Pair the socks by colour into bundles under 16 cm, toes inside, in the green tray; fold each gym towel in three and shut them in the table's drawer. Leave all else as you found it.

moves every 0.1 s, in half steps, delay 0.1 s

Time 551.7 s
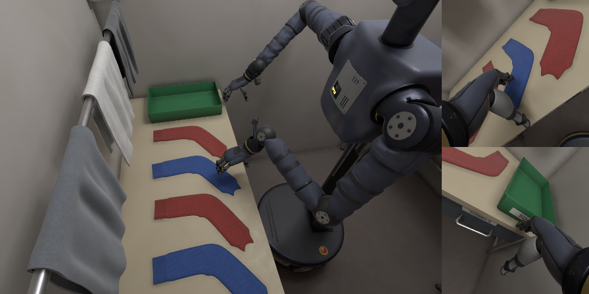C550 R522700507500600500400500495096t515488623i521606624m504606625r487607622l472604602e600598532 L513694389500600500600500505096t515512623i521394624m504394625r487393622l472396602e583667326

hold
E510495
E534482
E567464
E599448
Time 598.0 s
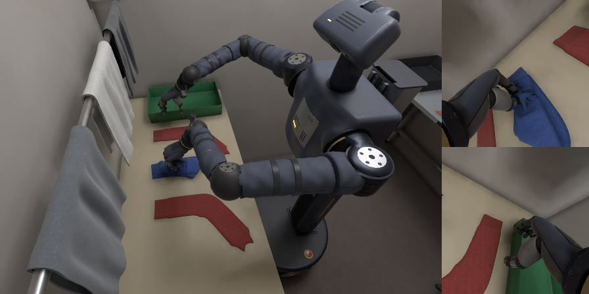C550 R443682461500600499400500507063t515508624i521586625m504586625r488586622l472588609e529626511 L453696395500600500599500513000t513462625i522448626m507446627r488452622l472451609e505621325

L489518503499492502500e505538510
L494510500499496502500e505528504
L496506499e501512502
L498502499500498500500
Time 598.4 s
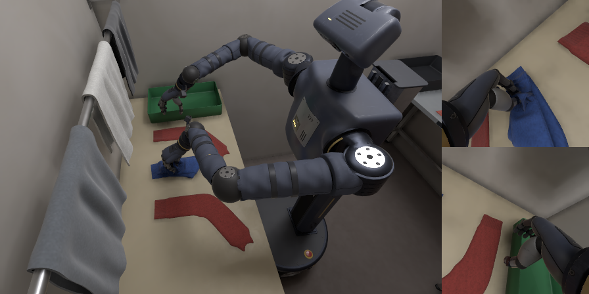C550 R443682461500600499400500507063t515508624i521586625m504586625r488586622l472588609e529626511 L450700395500600500598500519000t513462625i522448626m507446627r488452622l472451609e506630328

hold
hold
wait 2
Lt506470486i498513494m498510495r499497500l499496500
Lt503490495i499499498m498499497r499489501l499490501
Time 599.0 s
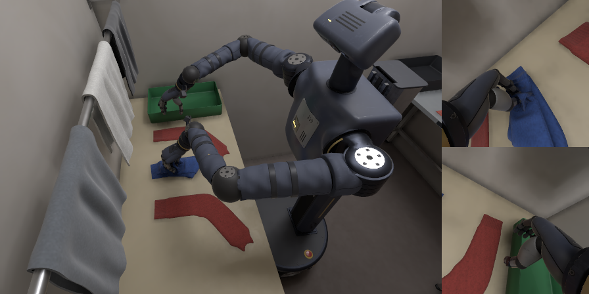C550 R443682461500600499400500507063t515508624i521586625m504586625r488586622l472588609e529627511 L450699396500600500598501520000t513462625i522448626m507446627r488452622l472451609e506630328

Lt502507499i500486501m498489499r500487500l500485500
Lt503511500i501487500m499489499r500486500l501486500
Lt503513501i500489500m499491500r501492499l501492499
Lt501506500i500496499m499497500r500495500l501495500
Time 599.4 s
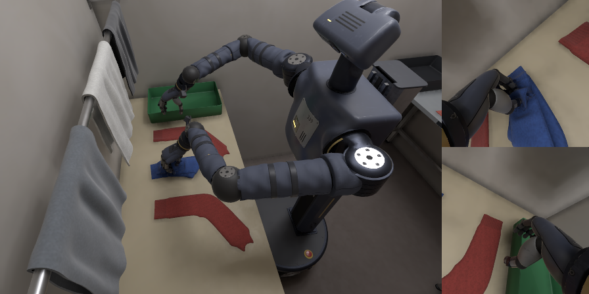C550 R443682461500600499400500507063t515508624i521586625m504586625r488586622l472588609e529627511 L450700396500600500598500520015t514467624i521437626m504437625r487439622l472436610e506630328

Lt500501500i500500499
Li500502500m500501500
hold
hold
hold
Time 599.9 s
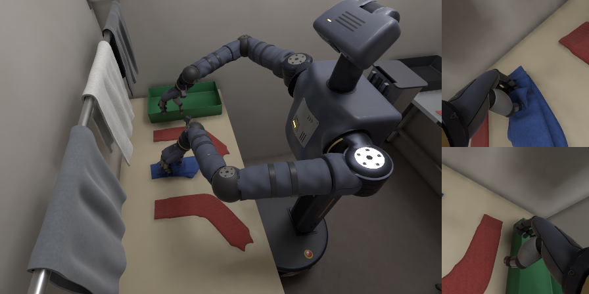C550 R443682461500600499400500507063t515508624i521586625m504586625r488586622l472588609e529627511 L450700396500600500598500520023t515472624i521434625m504434625r487434622l473432610e506630328

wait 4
R500496500 L502498501
R500486500e500486500 L502486501e501486498
R500470500e500470500 L500470500e501470498
R502456499e500460500 L501456498e501460498
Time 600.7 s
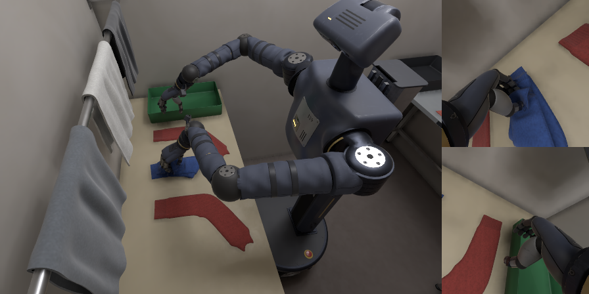C550 R443680461500600499400500507063t515508624i521586625m504586625r488586622l472588609e529625511 L450697396500600500598501520023t515472624i521435625m504434625r487434622l473432610e506629328

R502448499e500456500 L501448498e499454498
R500456500e500460500 L500456500e501460498
R500462500e500462500 L500462500e500462500
R500464500e500462500 L500464500e500462500
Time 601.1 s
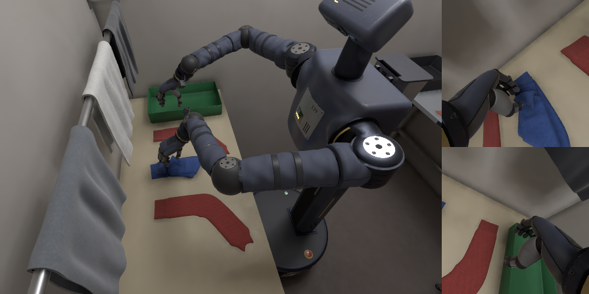C550 R443670461500600500400500507063t515508624i521586625m504586625r488586622l472588609e529616512 L450687395500600500598500520023t515472624i521435625m504434625r487434622l473432610e506619328

R500462500e500462500 L500462500e500462500
R500462500e500462500 L502462501e500462500
R500464500e500464500 L500464500e500464500
R500466500e500466500 L500468500e500466500
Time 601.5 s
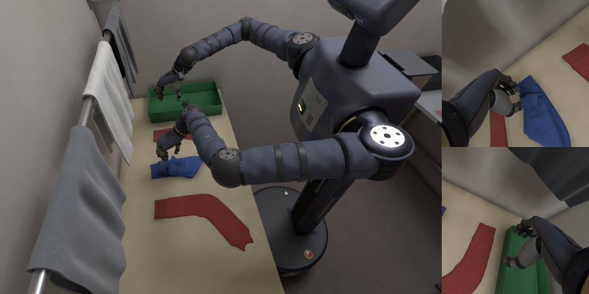C550 R443661461500600499400500507063t515508624i521586625m504586625r488586622l472588609e529608512 L450679396500600500598501520023t515472624i521435625m504434625r487434622l473432610e506611328

R500476500e500470500 L500476500e502470501
Re502480501 Le502482501
hold
hold
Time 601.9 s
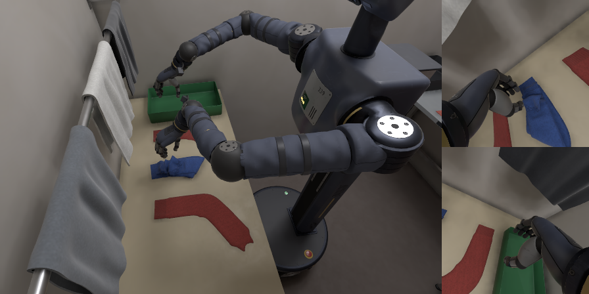C550 R443657461500600499400500507063t515508624i521586625m504586625r488586622l472588609e529601511 L450675396500600500598500520023t515472624i521435625m504434625r487434622l473432610e506605328

hold
hold
Le503510497
Le509538492
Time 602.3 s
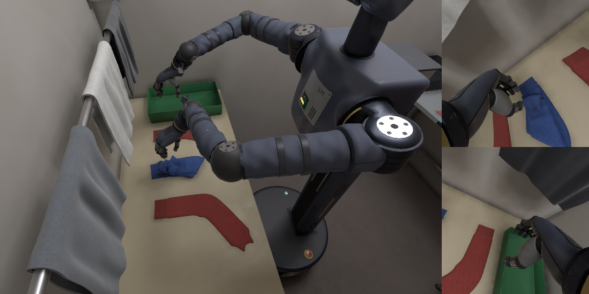C550 R443657461500600499400500507063t515508624i521586625m504586625r488586622l472588609e529601511 L450675396500600500598501520023t515472624i521435625m504434625r487434622l473432610e506605328

L500498500e512558493
Le519568493
Le523572498
Le527570506
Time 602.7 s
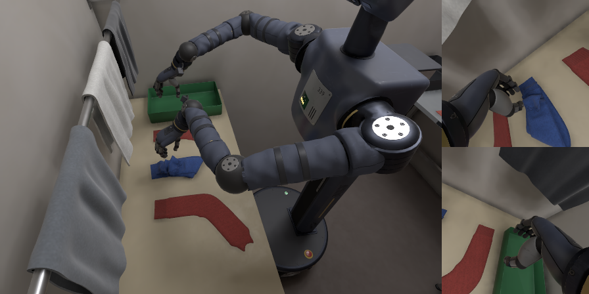C550 R443657461500600499400500507063t515508624i521586625m504586625r488586622l472588609e529601511 L450675396500600500598500520023t515472624i521435625m504434625r487434622l473432610e509616327

Le530568513
Le532564518
Le535562523
Le535556529
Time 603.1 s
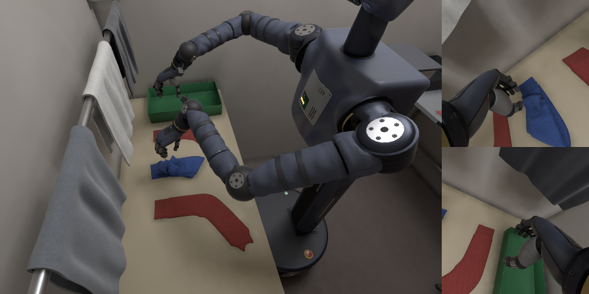C550 R443657461500600499400500507063t515508624i521586625m504586625r488586622l472588609e529601511 L450674396500600500598500520023t515472624i521435625m504434625r487434622l473432610e515631330

Le538554534
Le541550539
Le542544543
Le541536547
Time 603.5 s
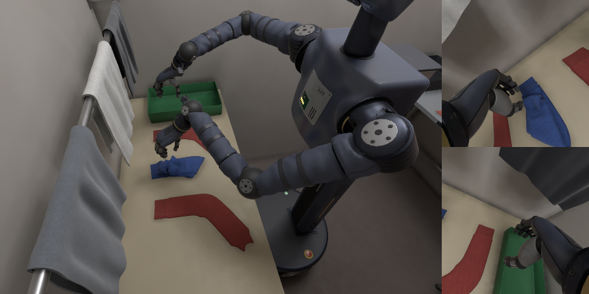C550 R443657461500600499400500507063t515508624i521586625m504586625r488586622l472588609e529601511 L450675396500600500598500520023t515472624i521435625m504434625r487434622l473432610e523643337

Le528524533
hold
R501498498
L501500498
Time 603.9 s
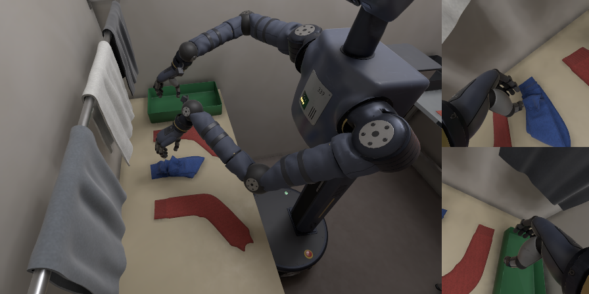C550 R443657461500600499400500507063t515508624i521586625m504586625r488586622l472588609e529602511 L450675396500600500598500520023t515472624i521435625m504434625r487434622l473432610e529648344

L501500498
R501500498t500505500i500495500m500495500r500495500l500495500 L501500498t500505500i500495500m500495500r500494500l500495500
R500504492 L502500492500502500500t500513500i500486500m500487500r501489500l500487500
R499510481500498500500t500502500i500500499m500499500 L507500481t500513500i500486500m500487500r501489500l500488499e498502470
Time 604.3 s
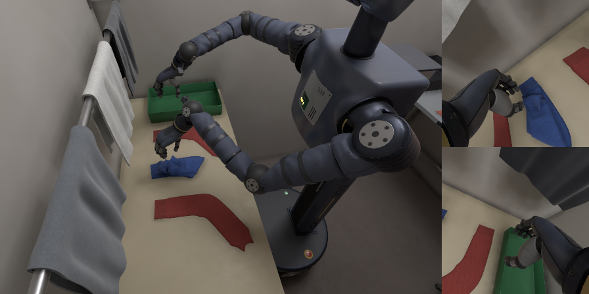C550 R443657460500600499400500507057t515510624i521583626m504583625r488583622l472585609e529601511 L450675395500600499598501519029t515475624i521432625m504431625r487431622l473428610e529648344

R496516463500496500500t500510500i500496500m500498500 L514502465500504500500t500509500r500491500l500492499e493502444
R494522450500494500500t499500500i500499500m500499500 L519504449500506500500e494502421
R495528438500492500500t500508499i500494500m500497499 L522504438502508499500e497500410
R495532432500492500500t500497500i500501500m500499500 L526504433502508499500e509504411
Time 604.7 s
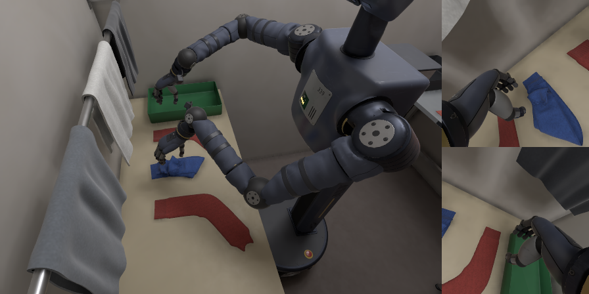C550 R442661452500600499400500503050t515516624i521580625m504581625r488581622l472583609e525604508 L454675387499600499599501516051t515486624i521420625m504420625r487420622l473418609e528649333

R493532429500492500500i500501500 L528506431501508498500e521510421
R493532429502492501500 L528506431501510498500
R493532429500492500500 L526504431500510500500
R493534429500492500500 L526506431500508500500e540516441
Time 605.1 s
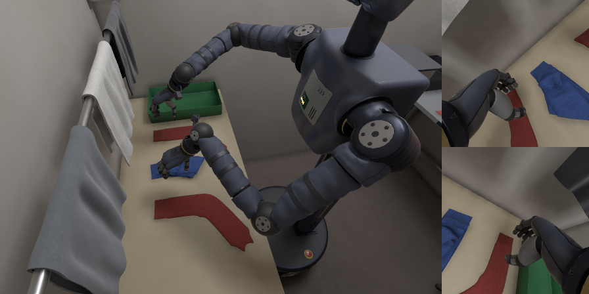C550 R441669436500600500400500497051t515514624i521580625m504580625r488581622l472583609e517609500 L460676371499600500600501509052t515487624i521420625m504420625r487419622l473418609e532651314

R493534429499492502500 L526506431500508500500
R495532430499490502500 L528506431501508498500
R495532430500490500500 L527504429499508498500
R493532429500492500500 L526506431500508500500
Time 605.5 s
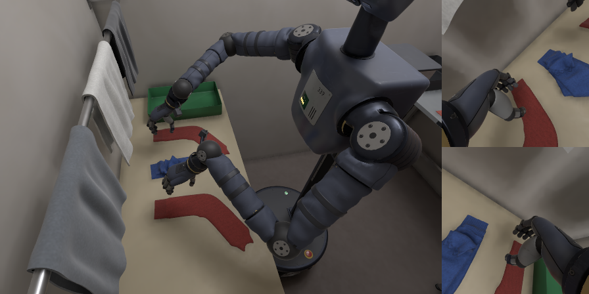C550 R439676420500600500401500490051t515514624i521580625m504580625r488581622l472583609e510615490 L466678356500600500600500502052t515487624i521420625m504420625r487419622l473418609e542653300

R493532429500492500500e472518446 L526506431500508500500
R493532431499492502500e476516447 L528506433501508498500
R493528438499492502500 L524504438500508500500
R496524449500494500500 L519504449500508500500
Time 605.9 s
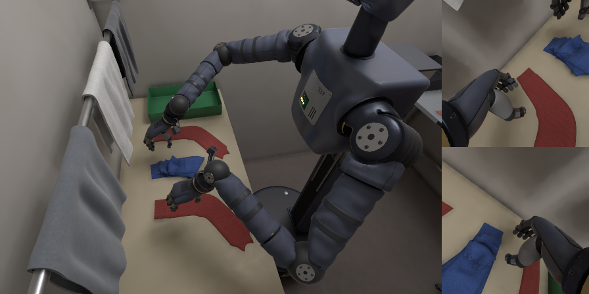C550 R437684404500600500401500484051t515514624i521580625m504580625r488581622l472583609e504619478 L472679341500600500600500496052t515487624i521420625m504420625r487419622l473418609e552651286

R498516464500496500500 L514502465
R500510479 L508500479
L504500493
hold
